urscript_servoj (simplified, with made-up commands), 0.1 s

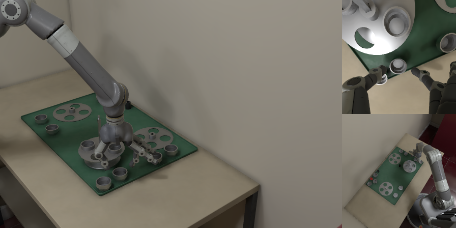R joints 1 51 -12 90 3 46 -34, 664 -102 70, 3 1 -100, 100 2 3, 65, tips 0 -45 176, 30 125 157, 0 43 178, -30 124 157. Torso joints 842. Base. Camera 653 -1401 999, 13 86 -49, 99 -15 0
servoj([0.0259, 0.8925, -0.2043, 1.5662, 0.0590, 0.7981, -0.5880])
rq_move(145)
set_thumb([0.000, -0.045, 0.176])
set_index([0.030, 0.125, 0.157])
set_middle([0.000, 0.043, 0.178])
set_ring([-0.030, 0.124, 0.157])
set_torso([0.842])
set_base([0.000, 0.000, 0.0000])

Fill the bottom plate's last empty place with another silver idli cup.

servoj([0.0279, 0.9002, -0.2070, 1.5715, 0.0676, 0.7851, -0.5755])
rq_move(144)
set_thumb([0.000, -0.046, 0.176])
set_index([0.030, 0.124, 0.158])
set_middle([0.000, 0.044, 0.178])
set_ring([-0.030, 0.124, 0.158])
